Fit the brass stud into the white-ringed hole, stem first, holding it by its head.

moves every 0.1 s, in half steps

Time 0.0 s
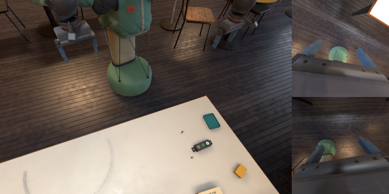C555 R441612377500600500416500446110e339558454 L607625428500600500416500446110e651588546

R501496504 L501498502
R499496504
R495498503500502500500
R487500501498504499500
R481500501499506498500 L499496504
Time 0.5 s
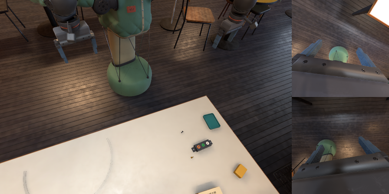C555 R440613377500600500415500447110e338559454 L608625428500600500416500446110e651588546

R473502501499510498500
R467504499499512498500
R463508500499514496500
R459510499499516496500e475542499
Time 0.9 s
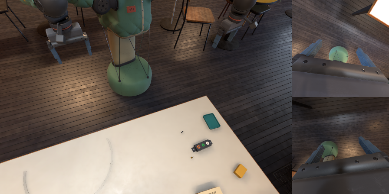C555 R433614376503600499411502454110e332565456 L607625428500600500416500446110e651588546

R455516498501518496500e471552498
R457520498502518494500 L501498502
R457526498502520494500
R461528500500520494500e473562499
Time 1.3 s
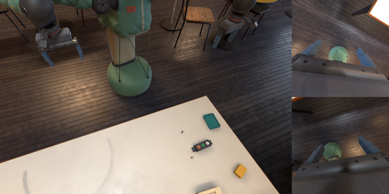C555 R424619375507600499406507467110e324579458 L607625428500600500416500446110e651588546

R466532501500520494500e476570496
R473536501502520494500e479574492
R479538500504520495500e487572488
R487540501504518493500e491570487
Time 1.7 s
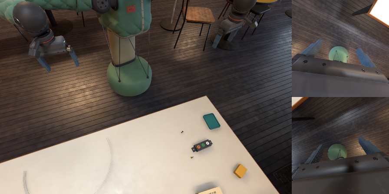C555 R418627374512599499402512482110e318597457 L608625428500600500416500446110e651588546

R495540503502516492500e495564488
R501538502502516494500e497562487
R510536503504516495500e506566477
R518538503504514495500e510582470
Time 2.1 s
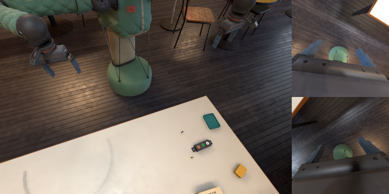C555 R419636373517599500402517494110e317610455 L608625428500600500416500446110e651588546

R523534500502512494500e516592463
R529530500501510496500e522606458
R531526500501508496500e532610453
R535522501501508496500e533598457
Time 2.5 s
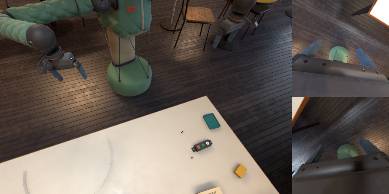C555 R424642372520598500402520501110e320624450 L608625428500600500416500446110e651588546

R534516503501506496500
R532510503501506496500
R529508502e532558467
R526506503501504498500
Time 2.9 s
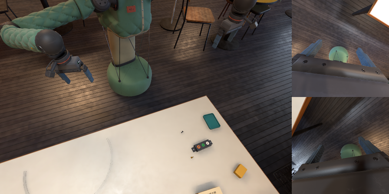C555 R432647372523597500403522506110e325635445 L608625428500600500416500446110e651588546

R520502503
R513502504
hold
R501496502
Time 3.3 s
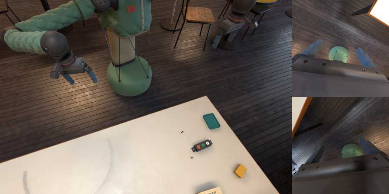C555 R435648372523597500403523507110e327639442 L608625428500600500416500446110e651588546

hold
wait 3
R499496504
R498494506
hold
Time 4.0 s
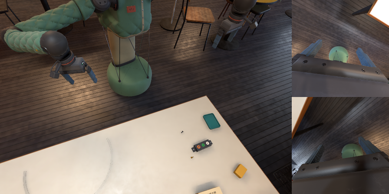C555 R435647372523597500403523507110e327639442 L608625428500600500416500446110e651588546

R498496506
hold
hold
R514498494502504501460
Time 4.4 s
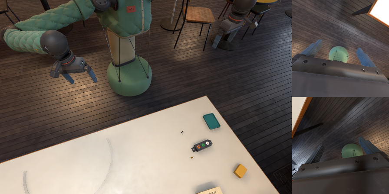C555 R435647372523597500403523507110e327638443 L608625428500600500416500446110e651588546

R532500482504508499460
R554504469508512500460
R569504459512516501460
R589506450514520502460
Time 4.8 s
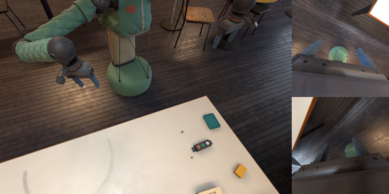C555 R445648366523597504404522517066e342652431 L607625428500600500416500446110e651588546

R601506443516524500467
R606506438517526498500
R604508439517526498500e620514434
R606510438519528499500e595470441
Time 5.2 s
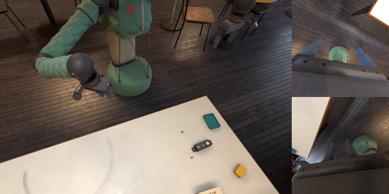C555 R464650354525596512408519534033e369660415 L608625428500600500416500446110e651588546

R602508439518528497500e574442450 L499496504
R601508436518528495500e577446455
R601510436519530493500e595474458
R605512434519532491500e613496461
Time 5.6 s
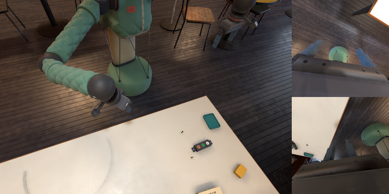C555 R489653339530593522419513557033e385650405 L608625429500600500416500446110e651588547

R607512434518532488500 L501498502
R604512438518532488500
R605514436518532486500
R605514436519534484500 L499496504
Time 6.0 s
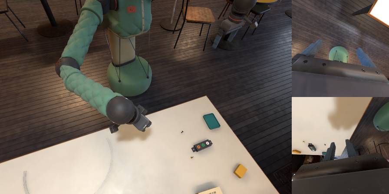C555 R512656325543586527435509575033e409651400 L608625428500600500416500446110e651588547

R605516436517536482500
R607518434518538478500
R605518434517538476500
R598518440515538477500
